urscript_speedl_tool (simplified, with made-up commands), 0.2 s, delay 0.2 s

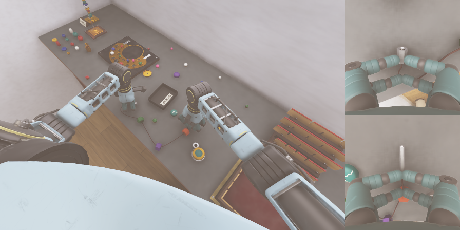R 82 660 324, -4 100 -6, 79 -1 -61, 0, tips 19 -7 109, 19 6 109, -19 6 110, -19 -6 110. L -211 671 437, -5 100 -1, 19 0 -98, 5, tips 19 10 109, 19 -12 109, -19 -6 107, -19 5 107. Base. Head 22 60. Camera 674, 0 87 50, 100 0 0

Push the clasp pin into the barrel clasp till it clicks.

right: speedl(in_tool([-0.001, 0.000, -0.016, 0.00, 0.00, 0.00]), a=5)
right: rq_move(255)
right: set_thumb([0.000, 0.000, 0.000])
right: set_index([0.000, -0.005, -0.005])
right: set_middle([0.000, -0.008, -0.008])
right: set_ring([0.000, 0.008, -0.008])
left: speedl(in_tool([0.000, 0.000, 0.000, 0.00, 0.00, 0.00]), a=5)
left: rq_move(255)
left: set_thumb([0.000, 0.000, 0.000])
left: set_index([0.000, 0.000, 0.000])
left: set_middle([0.000, 0.000, 0.000])
left: set_ring([0.000, 0.000, 0.000])
set_base([0.000, 0.000, 0.00])
set_head([0.00, 0.00])
